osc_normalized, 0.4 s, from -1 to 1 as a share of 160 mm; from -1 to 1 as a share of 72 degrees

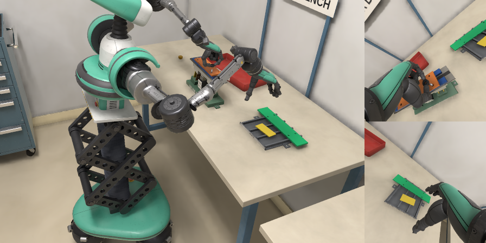R 494 -402 1070, 1 0 -100, 100 0 1, 96, tips 15 -12 123, 21 106 124, 4 106 125, -13 107 122, -28 104 102. L 457 -72 1045, 1 0 -100, -100 0 -1, 7, tips 18 -31 107, 18 -61 108, 6 -45 64, -10 -41 58, -22 -41 52. Base. Camera -255 -1315 1750, 34 74 -58, 92 -40 2

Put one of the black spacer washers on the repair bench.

[0.000, 0.000, 0.000, 0.000, 0.000, 0.000, -1.00, 0.000, 0.000, 0.000, 0.000, 0.000, 0.000, 0.000, 0.000, 0.000, 0.000, 0.000, 0.000, 0.000, 0.000, 0.000, 0.154, 0.488, 0.074, 0.000, 0.000, 0.000, 0.94, 0.000, 0.000, 0.000, 0.000, 0.000, 0.000, 0.000, 0.000, 0.000, 0.000, 0.000, 0.000, 0.000, 0.000, 0.000, 0.000, 0.000, 0.000]
